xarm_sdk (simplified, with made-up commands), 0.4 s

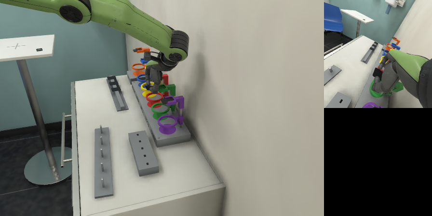R 166 -676 152, -3 19 -98, 97 24 2, 15, tips 17 25 107, 18 67 108, 6 45 63, -10 43 56. Base. Camera -653 -664 602, 84 -5 -54, -7 -100 0
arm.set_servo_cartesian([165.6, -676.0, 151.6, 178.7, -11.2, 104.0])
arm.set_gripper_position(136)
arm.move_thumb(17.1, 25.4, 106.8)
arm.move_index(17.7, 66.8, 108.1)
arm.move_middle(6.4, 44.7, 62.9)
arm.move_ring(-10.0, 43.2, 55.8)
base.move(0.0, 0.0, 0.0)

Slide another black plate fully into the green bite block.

arm.set_servo_cartesian([168.3, -682.4, 145.2, 179.3, -9.3, 102.5])
arm.set_gripper_position(2)
arm.move_thumb(16.9, 29.3, 104.7)
arm.move_index(18.7, 59.9, 105.1)
arm.move_ring(-10.0, 42.8, 55.8)
base.move(0.1, 0.0, 0.0)
